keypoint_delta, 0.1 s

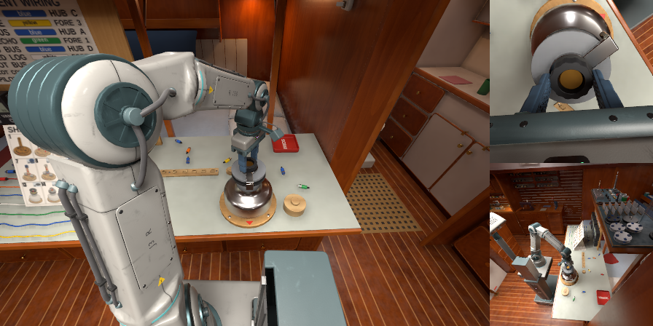R 12 441 475, 0 100 1, -55 0 -83, 53. Base. Head -89 43. Camera 653, 0 68 73, 100 0 0

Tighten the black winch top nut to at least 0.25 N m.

R500501500514500470485500529 B500500500
